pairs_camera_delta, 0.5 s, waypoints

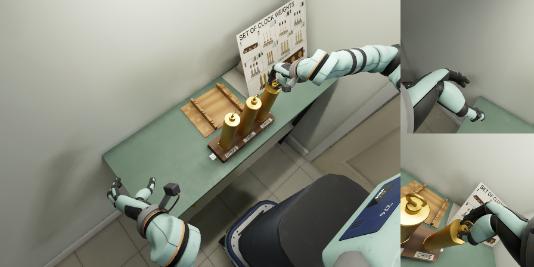R 253 -166 791, -3 45 89, -36 -84 41, 12, tips 12 26 104, 20 50 105, 4 51 105. L -154 116 549, -8 -39 92, 100 -7 6, 66, tips 13 0 105, 20 -79 106, 5 -79 105. Base. Camera 866, 2 -46 -89

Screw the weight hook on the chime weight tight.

R: position x=+2 y=+0 z=-1 rotation rx=+1.0 ry=-20.7 rz=-42.1 grip=+14 thumb thumb_x=+0 thumb_y=-7 thumb_z=+0 index index_x=+0 index_y=+9 index_z=+0 middle middle_x=+0 middle_y=+8 middle_z=+0 | L: position x=+1 y=+0 z=+0 rotation rx=+0.0 ry=+0.0 rz=+0.1 grip=-1 thumb thumb_x=+0 thumb_y=+0 thumb_z=+0 index index_x=+0 index_y=+0 index_z=+0 middle middle_x=+0 middle_y=+0 middle_z=+0 | base forward=+0 left=-1 turn_left=+0.0
